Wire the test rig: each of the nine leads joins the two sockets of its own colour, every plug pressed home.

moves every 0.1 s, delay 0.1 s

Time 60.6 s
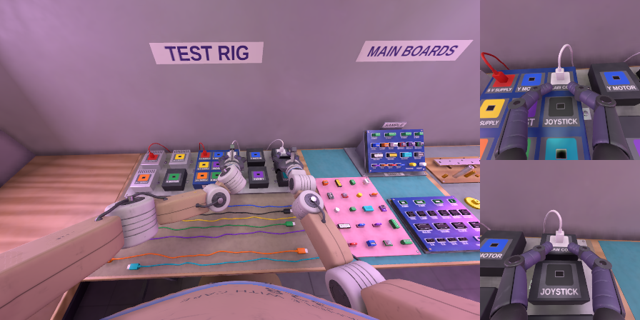C549 R551632374499536593600498502024t500480646i500520647e563608253 L492632369494550587600503506024t500520646i500480646e443590281 E500548

R500486499e503487502 L499487499e501488500
R499478499e501481502 L499479498e501481500
R499474499e500478502 L499474498e500479500
R499473499e499478502 L499473499e500478500
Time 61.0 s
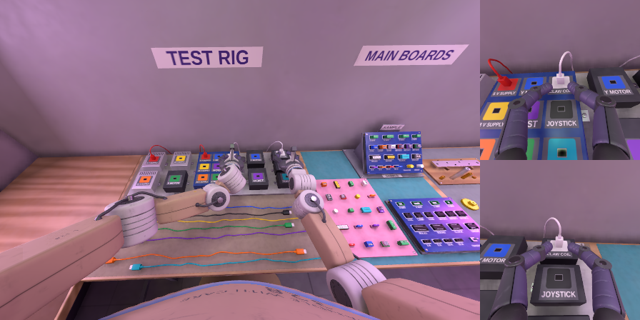C549 R551631374499536593600498502024t500480646i500520647e564608253 L492631369494550587600503505024t500520646i500480646e442589281 E500548

R500476499e500479502 L499476499e501479500
R500478499e500479502 L500478499e502479500
R500480498e500479502 L500480499e502480499
R500480498e500479502 L500480498e502480499
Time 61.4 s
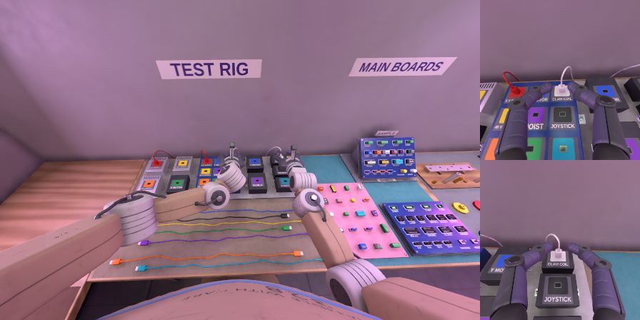C549 R551630375499536593600498502024t500480646i500520647e564608253 L492630369494550586600503506024t500520646i500480646e442589282 E500548

R500483499e500479502 L499482498e502481498
R499488499e500481503 L499487499e504483498
R499494499
hold
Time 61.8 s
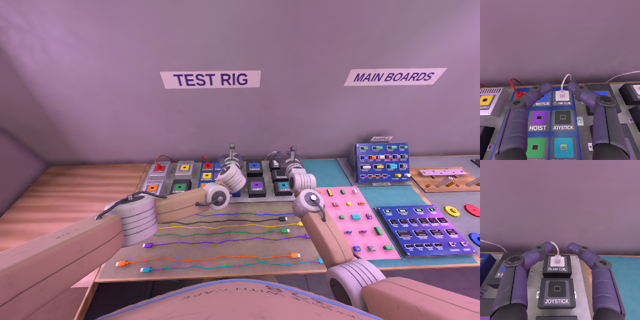C549 R551632375499536593600498502024t500480646i500520647e564608253 L492632370494550587600503506024t500520646i500480646e443589281 E500548

hold
hold
hold
R501498495499499499500 L492496496498501503500
